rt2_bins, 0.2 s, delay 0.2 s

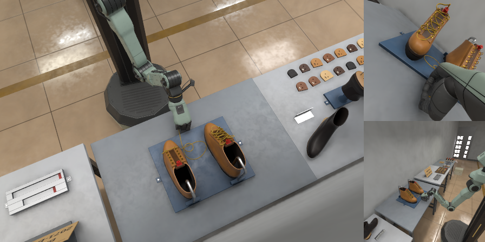R 583 205 -1, 1 -7 -100, 99 10 0, 0, tips 22 47 129, 25 65 130, 8 52 84, -13 48 75. Camera 1082 100 1236, -38 8 -92, 23 97 -2

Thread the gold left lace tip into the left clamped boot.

0 128 127 135 129 124 130 255 128 128 128 128 128 128 128 128 126 128 129 126
